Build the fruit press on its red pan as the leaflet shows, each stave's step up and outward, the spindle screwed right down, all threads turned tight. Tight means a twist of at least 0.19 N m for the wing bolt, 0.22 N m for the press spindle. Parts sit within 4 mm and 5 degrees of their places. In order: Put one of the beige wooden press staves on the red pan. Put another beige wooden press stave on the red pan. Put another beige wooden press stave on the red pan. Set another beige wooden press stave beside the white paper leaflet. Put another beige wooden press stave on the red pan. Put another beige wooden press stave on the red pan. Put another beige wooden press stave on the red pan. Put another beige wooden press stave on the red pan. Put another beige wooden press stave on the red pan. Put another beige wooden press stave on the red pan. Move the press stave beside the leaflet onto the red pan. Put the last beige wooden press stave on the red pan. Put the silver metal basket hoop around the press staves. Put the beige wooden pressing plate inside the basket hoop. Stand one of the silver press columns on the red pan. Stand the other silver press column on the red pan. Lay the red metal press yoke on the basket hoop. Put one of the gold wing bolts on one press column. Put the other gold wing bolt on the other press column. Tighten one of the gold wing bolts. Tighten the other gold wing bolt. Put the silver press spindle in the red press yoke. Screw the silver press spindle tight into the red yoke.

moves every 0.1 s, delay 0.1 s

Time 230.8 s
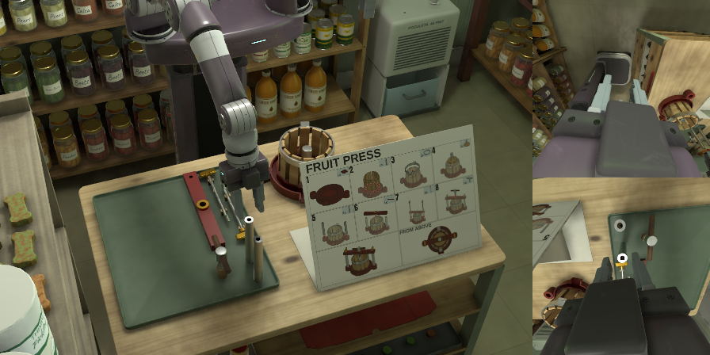C544 R487782514509598481410500457037e454695581 L568762688500600500519500402035e526649680

hold
hold
R499505501
R498510501
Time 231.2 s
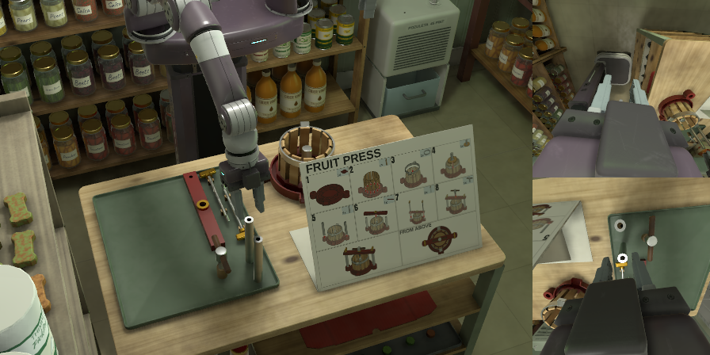C544 R487782514509598481410500457037e454694581 L568762688500600500519500402035e526649680

R498514501
R498514501
R498515501
R499514500
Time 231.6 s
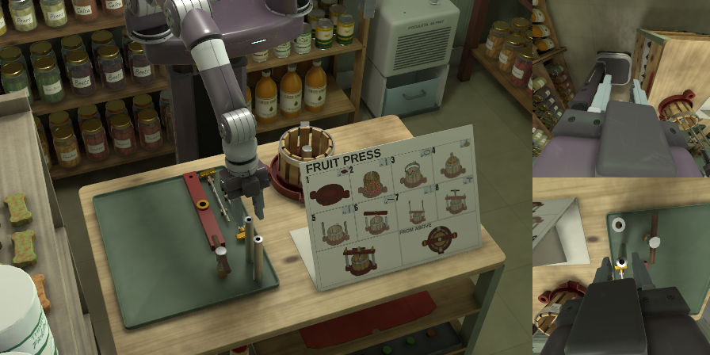C544 R487789514509598481410500457037e454698580 L568762688500600500519500402035e526649680

R499513501
R499510501
R499505501501500500500
R499502501501500500462
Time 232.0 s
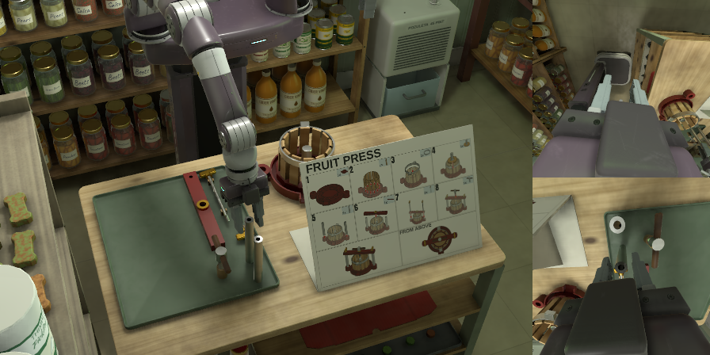C544 R487794514509598481410500457037e455701579 L568762688500600500519500402035e526649680

hold
hold
hold
hold
hold
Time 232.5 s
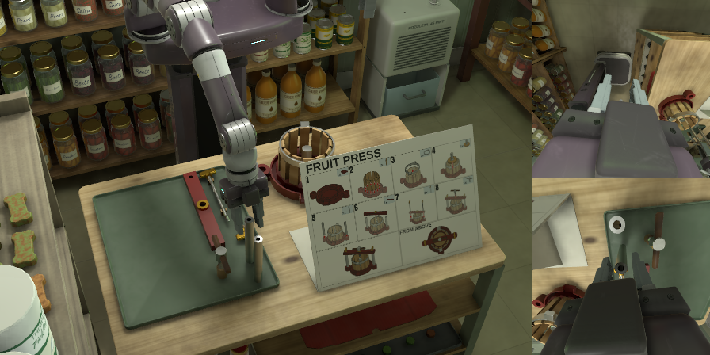C544 R487794514509598482410500457024e455702579 L568762688500600500519500402035e526649680

hold
hold
R499497501
R499490501
R500482501
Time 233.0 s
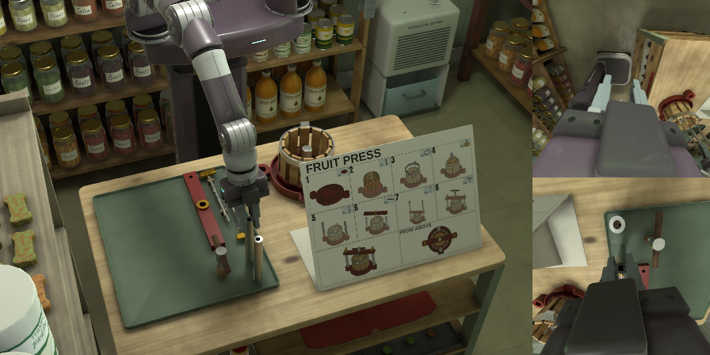C544 R486794514509598482410500457019e455702579 L568762688500600500519500402035e526649680

R502472504500499500500
R506464510500497500500
R516461521500495500500
R525463530501492500500
